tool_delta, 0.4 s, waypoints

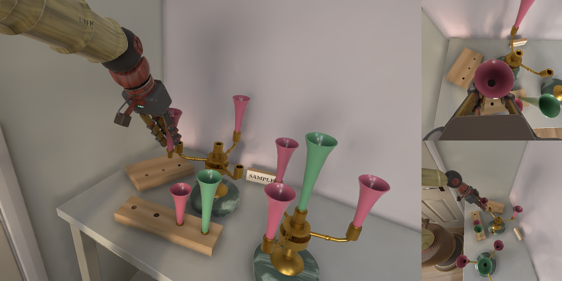R -83 346 656, 30 86 41, 87 -7 -49, 24. Base. Camera 579, 3 47 88, 100 -7 0

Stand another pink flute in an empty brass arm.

R561497487509504481496
